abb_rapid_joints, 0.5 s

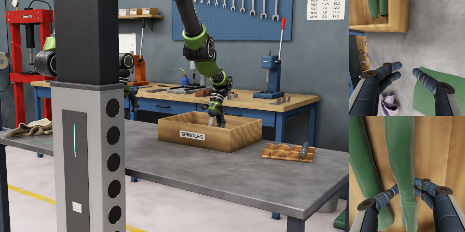R joints -13 35 33 7 -101 12, 575 -98 33, 11 0 -99, 99 0 11, 22, tips 0 -21 144, 12 19 147, -12 19 148. L joints -8 -30 126 2 -107 8, 315 196 135, 48 0 -88, -88 0 -48, 23, tips 0 20 146, 12 -19 147, -12 -20 146. Torso joints 817. Base. Camera -1127 -1137 458, 79 59 -17, 60 -80 0
T_ROB_R: MoveAbsJ [-12.9,35.3,33.1,7.1,-101.1,12.2], vmax, fine, tool0;
T_ROB_R: g_MoveTo 22.4;
T_ROB_R: Set_thumb [0.0,-20.8,144.4];
T_ROB_R: Set_index [11.5,18.9,146.5];
T_ROB_R: Set_middle [-11.5,18.5,147.7];
T_ROB_L: MoveAbsJ [-7.6,-30.3,126.4,1.6,-107.0,7.6], vmax, fine, tool0;
T_ROB_L: g_MoveTo 22.9;
T_ROB_L: Set_thumb [0.0,20.4,145.6];
T_ROB_L: Set_index [11.5,-19.5,146.7];
T_ROB_L: Set_middle [-11.5,-19.6,146.4];
Set_torso [817.3];
Set_base [0.0,0.0,0.0];

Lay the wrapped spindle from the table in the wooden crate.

T_ROB_R: MoveAbsJ [-13.0,33.8,35.3,7.8,-104.2,12.6], vmax, fine, tool0;
T_ROB_R: g_MoveTo 7.8;
T_ROB_R: Set_thumb [0.0,10.1,129.2];
T_ROB_R: Set_index [11.5,-6.7,136.2];
T_ROB_R: Set_middle [-11.5,-8.8,135.3];
T_ROB_L: g_MoveTo 23.2;
T_ROB_L: Set_thumb [0.0,20.3,145.7];
T_ROB_L: Set_index [11.5,-19.5,146.9];
T_ROB_L: Set_middle [-11.5,-19.3,147.2];
Set_base [0.0,0.2,0.0];
